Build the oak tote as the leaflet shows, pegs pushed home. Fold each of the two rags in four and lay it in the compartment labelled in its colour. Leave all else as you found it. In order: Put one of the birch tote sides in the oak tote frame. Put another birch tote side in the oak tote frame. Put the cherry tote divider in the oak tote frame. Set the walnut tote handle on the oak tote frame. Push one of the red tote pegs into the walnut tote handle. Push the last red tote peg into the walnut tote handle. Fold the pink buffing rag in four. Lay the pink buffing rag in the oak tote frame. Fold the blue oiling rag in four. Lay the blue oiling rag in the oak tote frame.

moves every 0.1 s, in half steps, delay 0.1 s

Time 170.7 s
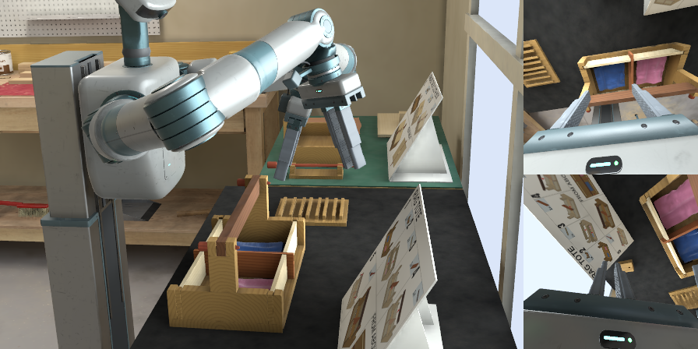C518 R541606583530595495443522579018e467563523 L507623638472596504484500401099e542578716

Le497484499
hold
hold
L498498504
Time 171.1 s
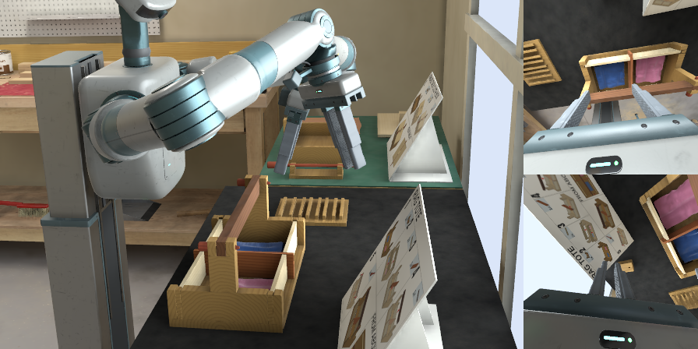C518 R541606583530595495443522579018e467563523 L507622637472596505484500401099e542575716

hold
hold
hold
hold
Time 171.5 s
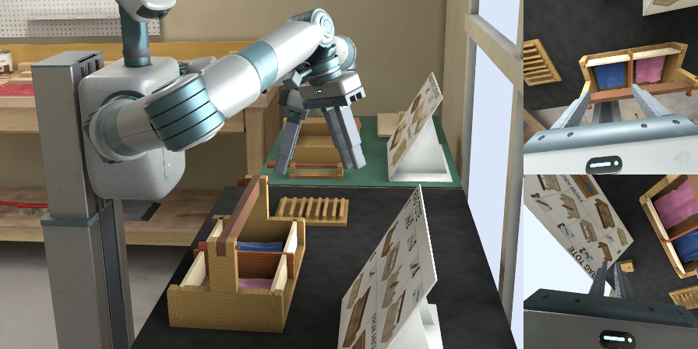C518 R541606583530595495443522579018e467563523 L507622638472596504484500401099e542575716

hold
hold
hold
hold
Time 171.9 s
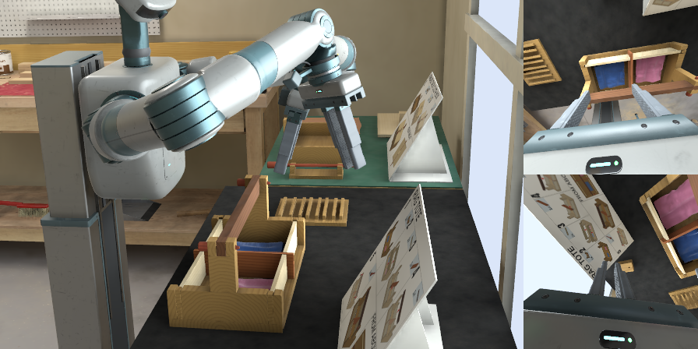C518 R541606583530595495443522579018e467563523 L507622638472596504484500401099e542575716

done
